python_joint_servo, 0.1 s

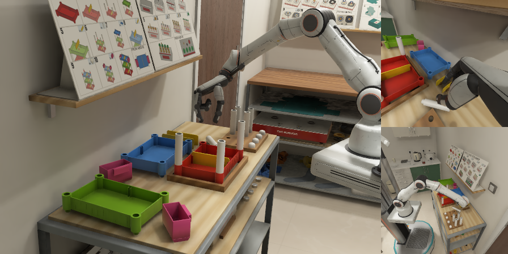R joints 2 42 81 32 74 -96, 675 172 131, -31 27 -91, 59 81 4, 21, tips 21 37 177, 22 97 178, 9 62 106, -14 57 94, -30 55 85. Torso joints 520. Base. Camera -497 1471 667, 66 -68 -31, -71 -71 3
arm.servo_j([0.029, 0.735, 1.414, 0.556, 1.297, -1.681])
arm.gripper.move(0.021)
arm.move_thumb(0.021, 0.037, 0.177)
arm.move_index(0.022, 0.097, 0.178)
arm.move_middle(0.009, 0.062, 0.106)
arm.move_ring(-0.014, 0.057, 0.094)
arm.move_little(-0.030, 0.055, 0.085)
torso.move(0.520)
base.move(0.000, 0.000, 0.000)

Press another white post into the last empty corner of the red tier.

arm.servo_j([0.076, 0.925, 1.183, 0.445, 1.533, -1.723])
arm.move_middle(0.009, 0.062, 0.105)
arm.move_ring(-0.014, 0.057, 0.093)
